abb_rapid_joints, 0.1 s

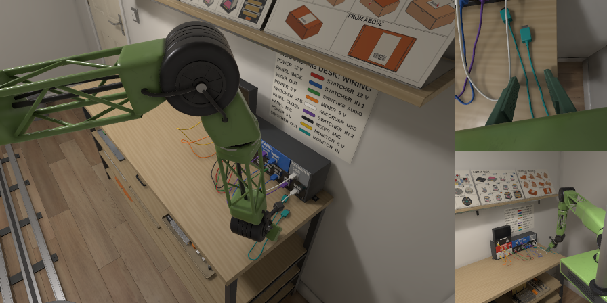R joints 15 76 95 -54 -31 12, 956 -139 834, 53 29 -80, 49 -87 0, 48. Torso joints 971. Base. Camera 579 -613 1676, 31 70 -65, 92 -40 1
MoveAbsJ [15.3,75.9,95.2,-54.2,-31.3,11.9], vmax, fine, tool0;
g_MoveTo 48.2;
Set_torso [971.1];
Set_base [0.0,0.0,0.0];

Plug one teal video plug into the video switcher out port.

MoveAbsJ [15.3,76.3,95.0,-54.0,-31.3,11.8], vmax, fine, tool0;
Set_base [0.0,0.1,0.0];
